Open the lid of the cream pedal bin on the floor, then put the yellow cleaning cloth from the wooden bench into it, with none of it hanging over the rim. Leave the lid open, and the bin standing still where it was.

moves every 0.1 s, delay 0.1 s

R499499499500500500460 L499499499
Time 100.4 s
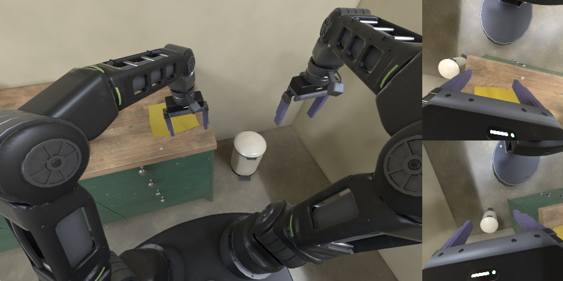C555 R566610348500600500404500473110e554536265 L478629352500600500404500473110e446544275

R500504502501500500460 L501500491
R502512506503500500460 L503502480
R504523513505500501460 L505504466499501499500
R505534521506500502460 L507507454498501499500
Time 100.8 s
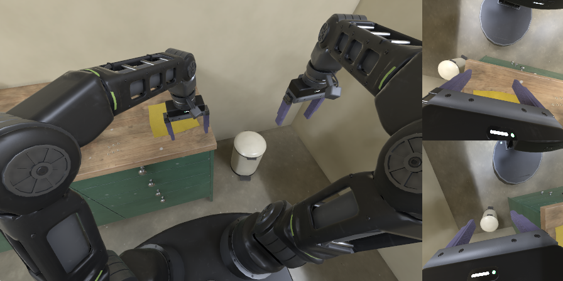C555 R567614351500600503404500473091e555536265 L479630346500600500404500474110e445543272

R505541525508500502460 L507509448
R505544526509500502460 L505509448499500500500
R506544526510500502460 L503508456
R506544527510500502460 L502506469
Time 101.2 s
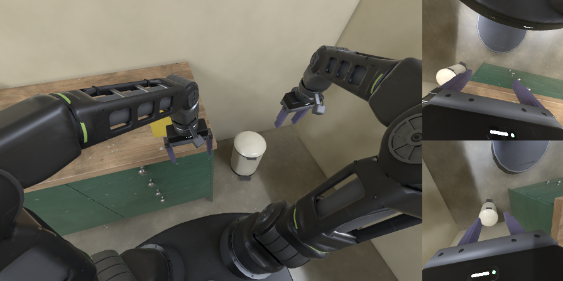C555 R569635364496599515404500473051e562539275 L482635322501600498403500474110e438538257

R505544527510500502460 L500503482
R505545526511501502460 L500501493
R505545526512501503467
R505545525511501503500
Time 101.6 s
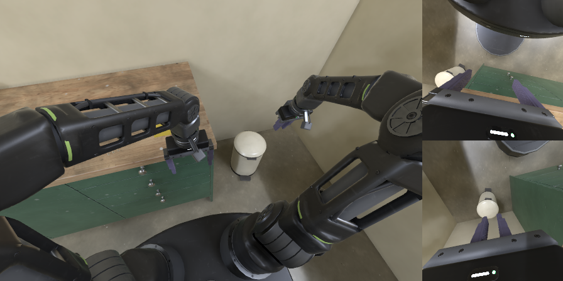C555 R572655376492595529403499474015e571544285 L482636318501600498403500474110e436537255

R505546524512501502500
R504546523513502502500
R504546521513503503500
R504547520514503503500
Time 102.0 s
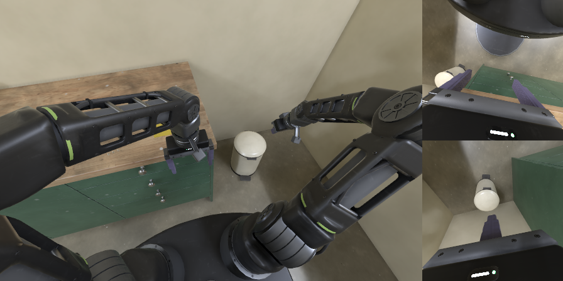C555 R574674385489590543403500476000e579552294 L482636318501600498403500474110e436537255

R503546517515503502500
R501544514516504502500e525540521
R500536508514504502500
R499523503511504502500
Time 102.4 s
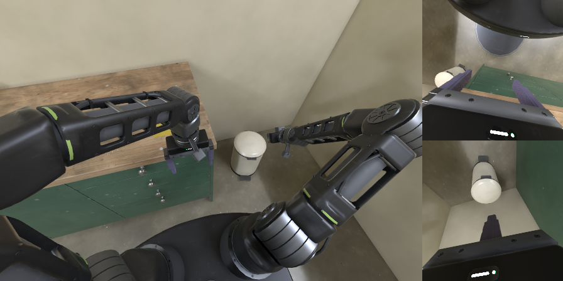C555 R575696392488577563402500481000e592572305 L482636318501600498403500474110e436537255

R499512500
R499504499503501500500
hold
hold
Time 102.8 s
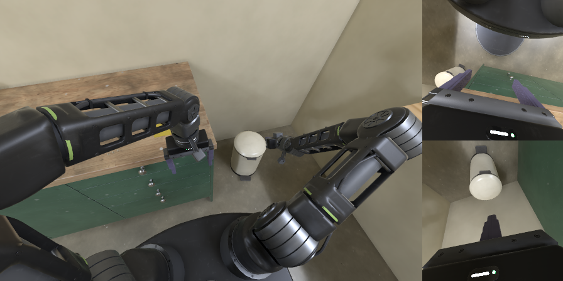C555 R574699393489573568401500484000e594576307 L482636318501600498403500474110e436537255

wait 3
R500498499 L498499498
hold
R499498499 L499499498
hold
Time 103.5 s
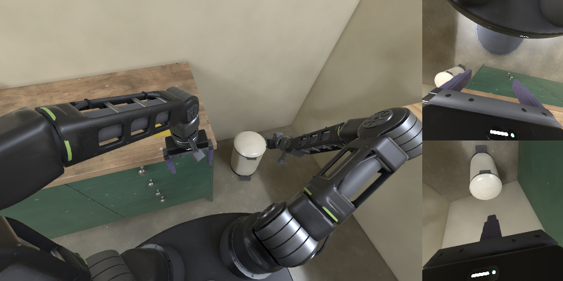C555 R574699393489573568401500484000e594576307 L482636318501600498403500474110e436537255

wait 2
R499502499 L499502499
R499506499e500507500 L499506499e501507500
R500510499e499511499 L499511499e501513500
R500513499e499515499 L500514499e500517500
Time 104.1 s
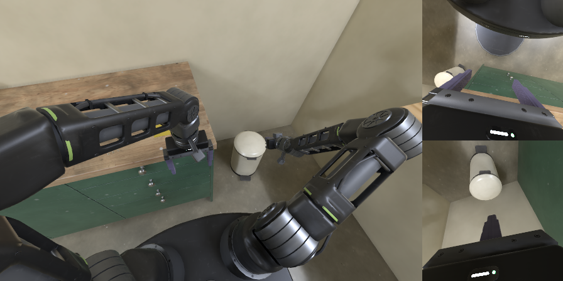C555 R574699393489573568401500484000e594577307 L482636318501600497403500474110e436538255

R499517500e500519500 L500518499e500519500
R499522499e501523501 L499522499e501521501
R500525499e501525502 L499525499e501521502
R500523499e501523501 L499524499e501521502
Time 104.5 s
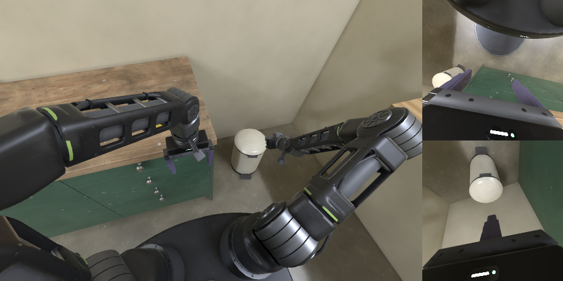C555 R574700393489573568401500484000e594578307 L482637318501600498403500474110e436538255

R500519499e500521500 L499521498e500520500
R500518499e500519500 L499519498e500520500
R500519499e500520500 L500519499e500520500
R499520499e500521500 L500520499e501520501
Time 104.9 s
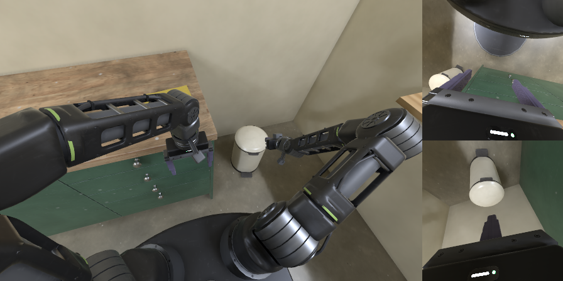C555 R574701393489573568401500484000e595578307 L482638318501600497403500474110e436538255

R499518499e500520500 L499519499e500520500
R500518500e500520500 L499519499e500520500
R500518500e500520500 L499518499e500520500
R499518499e500519499 L500518499e500520500
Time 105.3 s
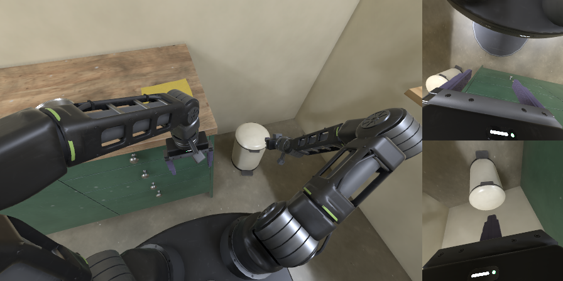C555 R575701393489573568401500484000e595578307 L482638318501600498403500474110e437538255

R499519499e500520500 L500520499e501520500
R500519499e500520500 L499520499e501520500
R500519499e500520500 L499520499e500520501
R500518499e500519500 L499518499e500520500
